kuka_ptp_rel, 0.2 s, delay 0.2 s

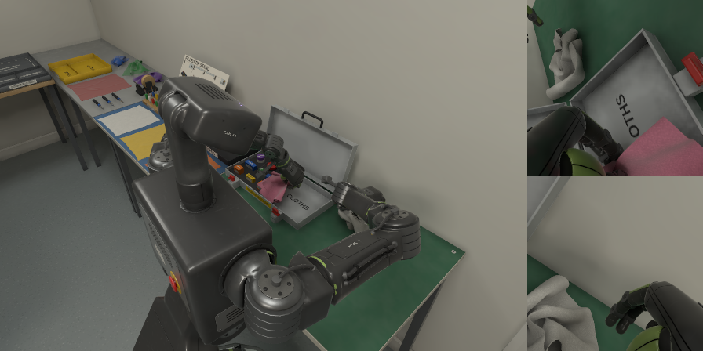R joints 85 3 -114 72 -147 59 -82, 623 44 99, 26 0 -96, 96 3 26, 35, tips 15 22 125, 24 72 125, 7 72 125, -10 40 66, -21 39 59. L joints 89 61 -114 102 65 -44 -21, 503 330 78, 23 50 -84, -44 82 37, 0, tips 13 -38 125, 22 -53 126, 6 -53 126, -10 -43 56, -22 -41 51. Torso joints 458. Base. Camera -142 -480 937, 43 66 -62, 83 -56 -2

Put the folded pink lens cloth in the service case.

L: PTP_REL {A1 -0.06, A2 -0.23, A3 0.04, A4 -0.11, A5 -0.06, A6 -0.02, A7 0.16}
L: GRIP(0.0)
